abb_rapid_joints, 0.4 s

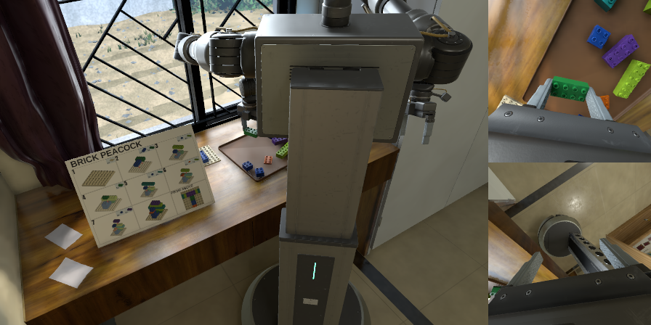R joints 103 -21 136 140 46 -1 -128, 251 -314 216, -35 1 -94, -87 -37 33, 110. L joints 73 38 -107 103 -65 -20 -53, 443 270 80, 1 0 -100, -43 -90 0, 62. Torso joints 842. Base. Camera -810 65 924, 77 15 -63, 15 -99 -5
T_ROB_R: MoveAbsJ [103.2,-20.5,135.8,140.1,46.3,-0.9,-127.9], vmax, fine, tool0;
T_ROB_R: g_MoveTo 110.0;
T_ROB_L: MoveAbsJ [72.6,38.0,-107.3,102.6,-65.0,-19.6,-53.0], vmax, fine, tool0;
T_ROB_L: g_MoveTo 62.4;
Set_torso [842.1];
Set_base [0.0,0.0,0.0];

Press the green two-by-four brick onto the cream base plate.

T_ROB_R: MoveAbsJ [103.1,-20.5,135.8,140.1,46.3,-1.0,-127.9], vmax, fine, tool0;
T_ROB_L: MoveAbsJ [71.8,47.6,-107.1,105.8,-63.1,-19.6,-42.1], vmax, fine, tool0;
T_ROB_L: g_MoveTo 52.4;
